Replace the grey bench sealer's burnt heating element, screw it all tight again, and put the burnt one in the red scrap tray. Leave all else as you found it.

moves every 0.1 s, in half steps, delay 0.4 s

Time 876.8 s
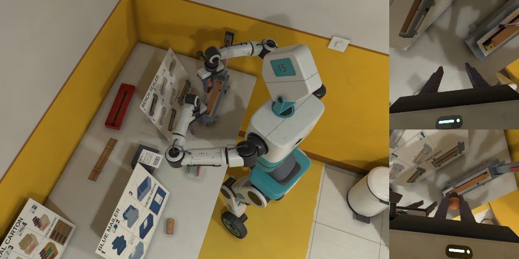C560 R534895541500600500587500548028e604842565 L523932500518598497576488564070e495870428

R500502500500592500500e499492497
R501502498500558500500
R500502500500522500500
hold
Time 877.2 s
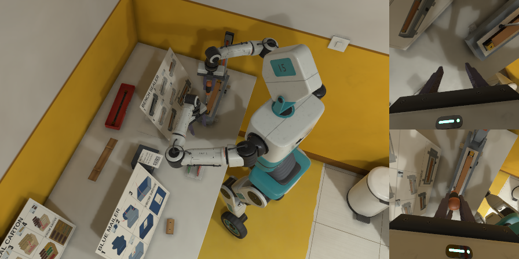C560 R534895541500600500598500478028e605841565 L523932500518598497576488564070e495870428

hold
R500502500498542499500
R500502500498574499500
R500502500500556500500
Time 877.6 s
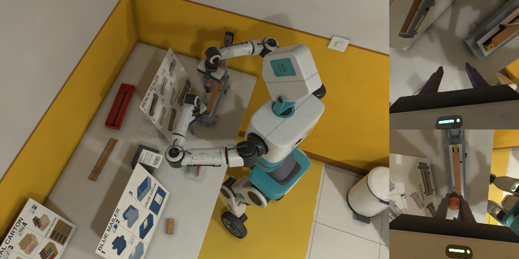C560 R535895541500600501585501447028e605840565 L523932500518598497576488564070e495870428

hold
hold
R500502500
R500502500500510500500
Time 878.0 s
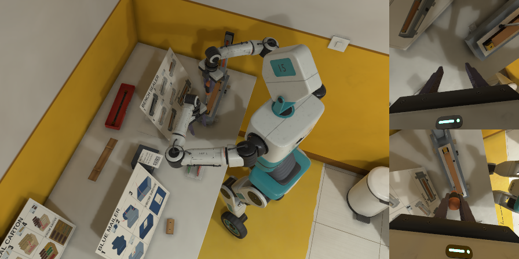C560 R535895541500600500565500424028e605840565 L523932500518598497576488564070e495870428

R500502500498536499500
R500502500498556499500e499490497
R500502500500544500500
hold
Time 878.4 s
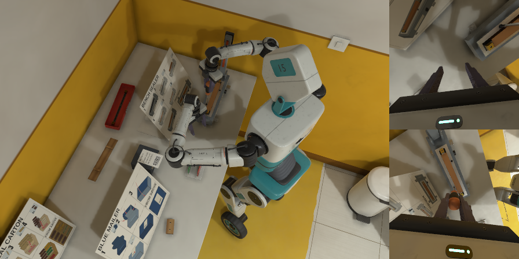C560 R535895541500600501561501421028e605840565 L523932500518598497576488564070e495870428

hold
hold
R500502500498532499500
R500502500498554499500
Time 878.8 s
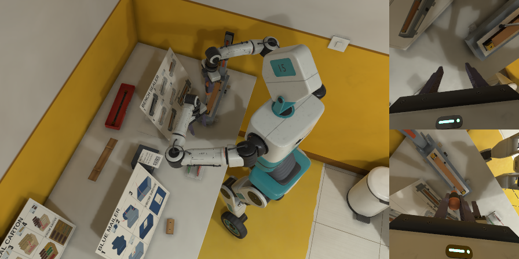C560 R535895541500600501538501408028e605838565 L523932500518598497576488564070e495870428

R500502500498542499500
hold
hold
R500500500500488500500
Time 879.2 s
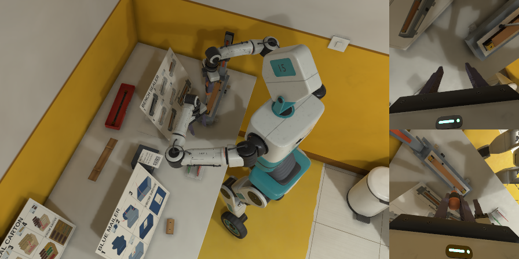C560 R535895541500600500526501403028e605838565 L523932500518598497576488564070e495870428

R500494500500474500500
R500472500501478498500
R497448497497492501500 L496494499501496498470
R486440479492508512500 L477468495507480485500
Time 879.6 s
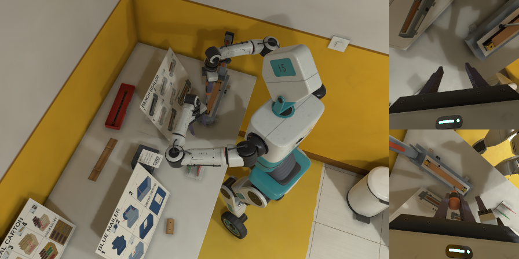C560 R535895541500600500516500401028e605838565 L523932500518598497576488564070e495870428

R475444460484522522500e516482509 L457440490514462471500
R463462444476530530500e525494521 L445426487518454464500
R456480435469536536500 L444424486519452462500
R451490436468538540500 L445422489516454463500
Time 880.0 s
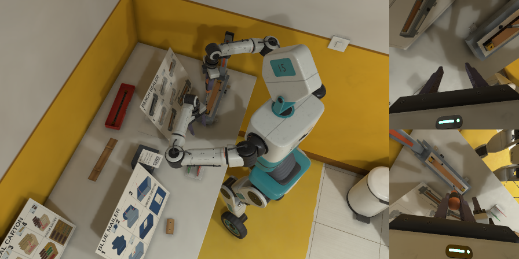C560 R534888540498600499527499404028e605836564 L523931499520598498573486566070e495870428

R451488436468538542500 L445422489516454463500
R454486435468538542500 L443422488518454464500
R453486437468538542500 L439422489518454464500
R452486439468538540500 L439422489518454464500
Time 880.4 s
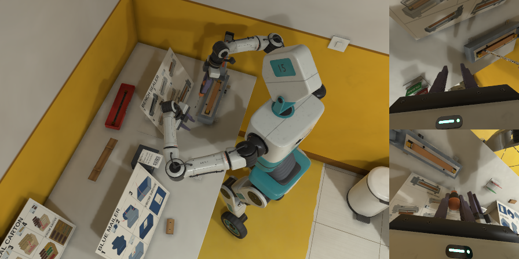C560 R525881528472595484504485401028e609835568 L511915497542588522539460583040e496867411

R454484439468538540500 L436420490518452464500
R456482440468538540500 L437420488516452463500
R461484444471534539500 L442428492515458465500
R476488465479520525500 L473466512511474478500
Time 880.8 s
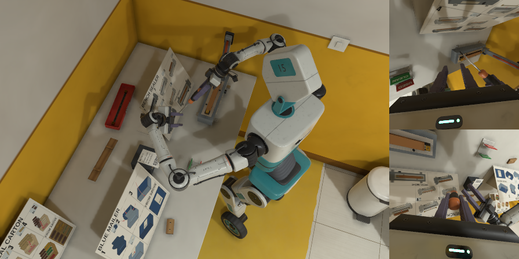C560 R515878514439576477485460409028e615842574 L498897494552570550496444583040e499864398

R491494489 L509508532
L524522537
L518518529
L508510513
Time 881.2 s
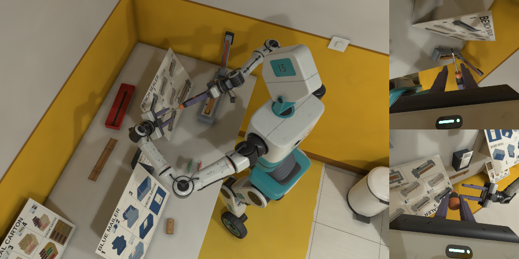C560 R506875501415550483478437426028e610850572 L485881492547549574455441567040e503861389

hold
hold
L502502501
L501502503500500500460
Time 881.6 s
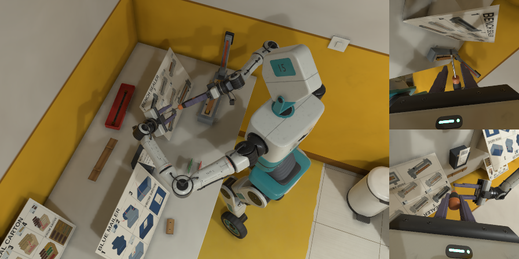C560 R506874501414549483478435427028e609852571 L489885499547548574454441567040e503862390

hold
hold
L500500500
hold
hold
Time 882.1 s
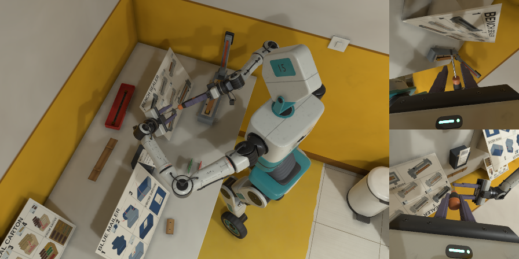C560 R506874501414549483478435427028e609852571 L489885499546548574454441567040e503863390

hold
hold
R500500500500500500529
hold
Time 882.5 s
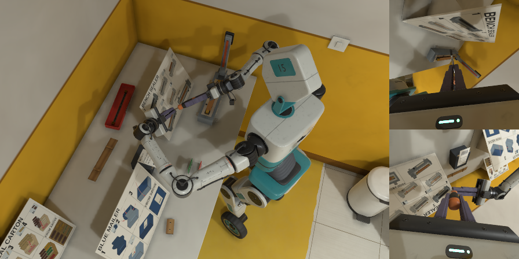C560 R506874501414549483478435427028e609852571 L489885500546548575454441566005e503863390

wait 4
R520490504
R551472510
R573458515e545474529
R577456516e553468532
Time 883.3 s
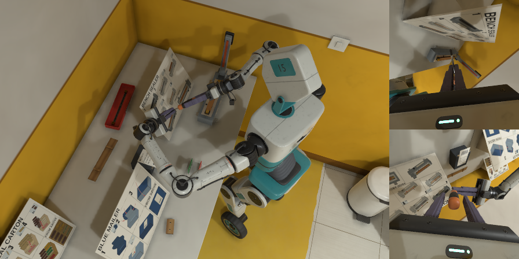C560 R506874501414549483478435427057e609852571 L489885499546548574454441567005e503863390

R560466511e541474522
R528484505500500500500e522486511
Re504496501
hold
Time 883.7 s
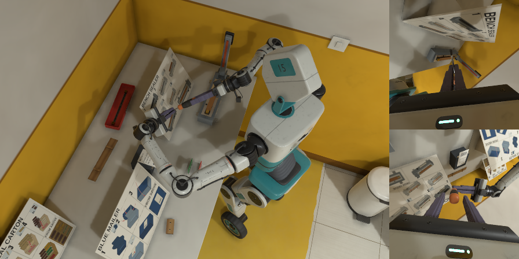C560 R515869503414549483478435427057e615849575 L489885500546548575454441566005e503863390

hold
L507514483499522510500
L513528464497546522500
L513534458494554525500
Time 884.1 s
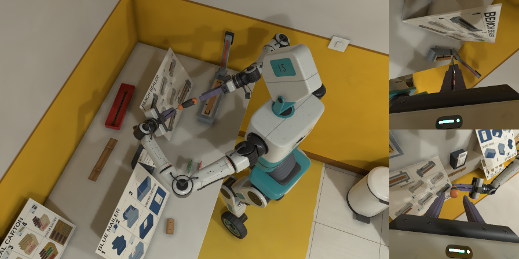C560 R523864505414548483478435427057e621846578 L489885500546548574454441567005e503863390

L513534458494556525500e480500550
L513534458493556527500
L510534457495554528500
L510534455496554526500
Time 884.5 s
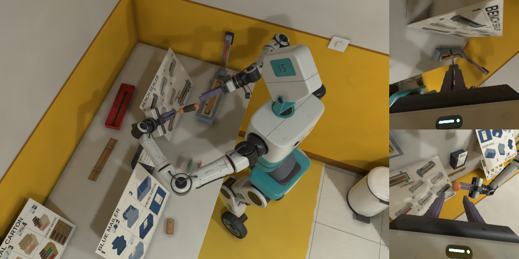C560 R523864505414549483478435427057e621846578 L490888496554553566471439573005e501864394

L508534454494556525500
L505532458494556525500
L505532459494554525500e493488521
L505532458494554525500e495474509
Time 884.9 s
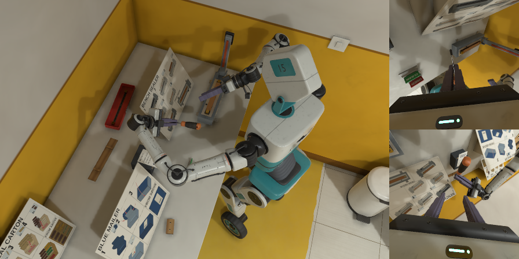C560 R523864505414549483478435427057e621846578 L493895488563565542510440579005e497864404

L503530457496554526500e498474499
L501530458496554526500e499474496
L498532460496554526500e500478494
L498530460494552525500e501482490
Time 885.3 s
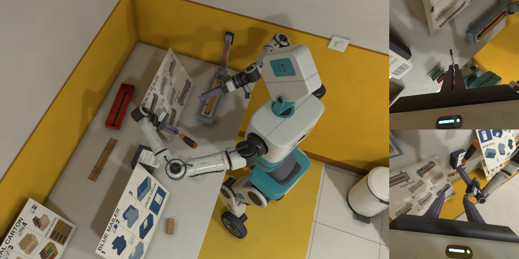C560 R523864505414549483478435427057e621846578 L494903477559580509558450565005e496863410

L498528461494552525500e502486486
L497528463496554526500e503494484
L497530463496554526500
L496530465494554525500
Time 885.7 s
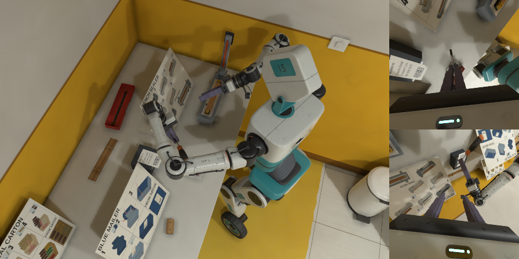C560 R523864505414549483478435427057e621846578 L495910468540590485588467535005e496857409

L495534469495550523500
L489552482497536516500
L481570494498520508500
L478576503499508504500
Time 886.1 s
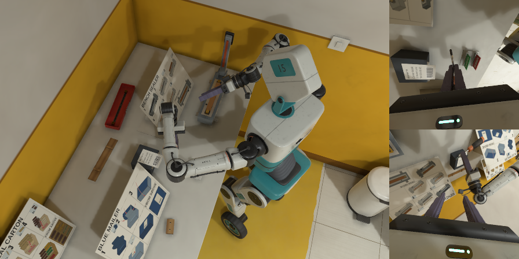C560 R523865505414549483478435427057e621846578 L494917459511595471599487496005e497856405

L479572508
L481568507
L483562507
L487546506
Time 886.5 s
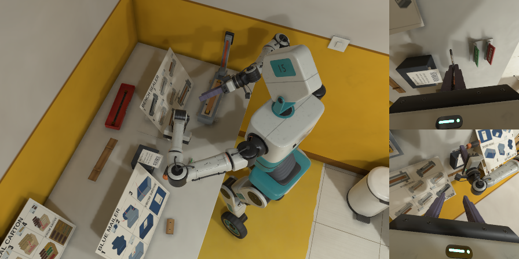C560 R523864505414548483478435427057e621846578 L491928455490594468595499469005e498859402

L492528504
L497512501
hold
hold
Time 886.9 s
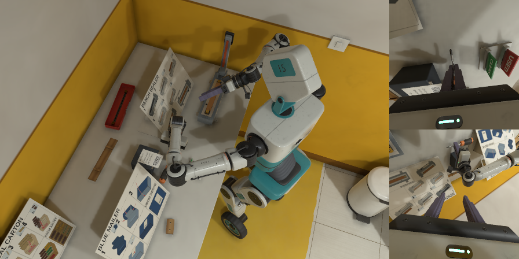C560 R523864505414549483478435427057e621846578 L487944457489594468595500468005e497864405

L500500500500500500521
hold
hold
hold
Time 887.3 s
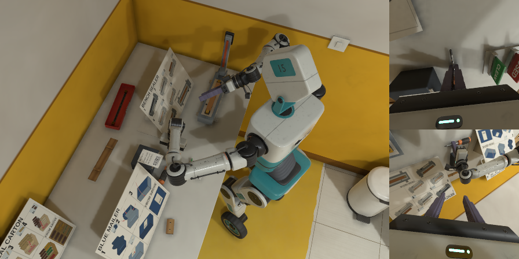C560 R523864505414549483478435427057e621846578 L486948457489594468595500468005e497865406

hold
L500500500
L501486504
L505464512
L507446517
L512440516
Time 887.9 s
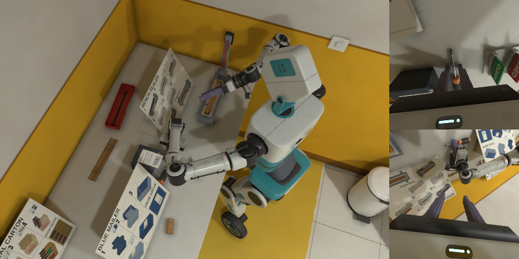C560 R523864505414549483478435427057e621846578 L486948457489594468595500468026e497865406

L515430511e496472505
L524418504
L530408499498500499534
Re500498500 L531406495e500466500
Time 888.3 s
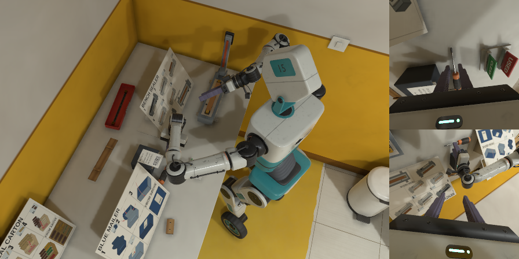C560 R523864505414548483478435427057e621846578 L487939460489594468595501468026e497863407

L525428495e500466500
L511468497e500480500
hold
L500502500
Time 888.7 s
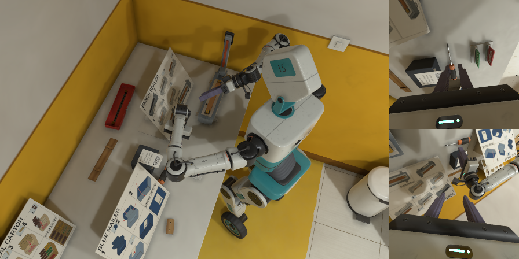C560 R523864505414548483478435427057e621846578 L493920461489594468595501467026e496857407

hold
hold
hold
hold
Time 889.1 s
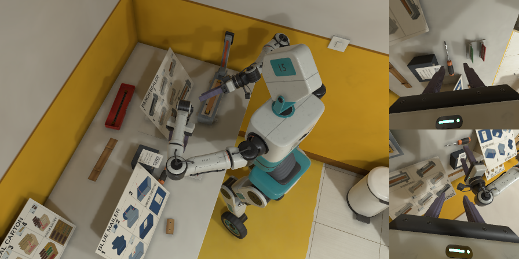C560 R523865505414549483478435427057e621845578 L495914460489594468595500468060e496853407

hold
hold
hold
hold
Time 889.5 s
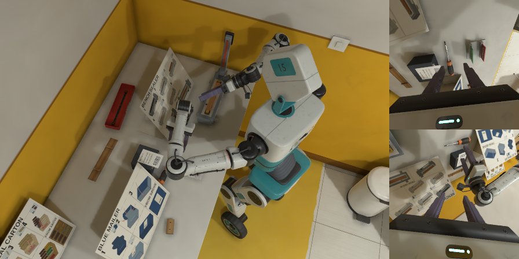C560 R523864505414549483478435427057e621845578 L495914460489594468595500468060e496853407

hold
hold
hold
hold
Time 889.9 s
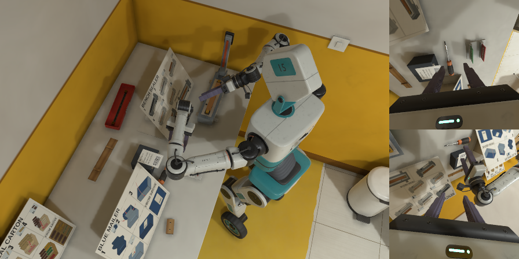C560 R523864505414549483478435427057e621845578 L495914460489594468595500468060e496853407

done
